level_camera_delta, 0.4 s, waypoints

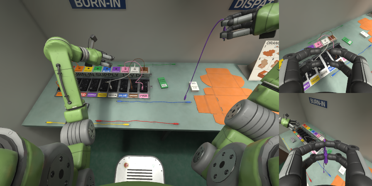R 296 196 426, -59 50 64, 74 0 68, 0, tips 18 -7 130, 18 5 131, -18 10 129, -18 -10 129. L -171 397 504, 43 64 64, 83 0 -56, 21, tips 18 18 131, 18 -18 130, -18 -18 130, -18 18 130. Base. Camera 711, 0 82 57, 100 0 0

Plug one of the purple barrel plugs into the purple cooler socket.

R499500501500500499500t500518486i500472475m500475480r500526480 L500500500500500499500t500500500i500500500m500500500r500500500 B444487498
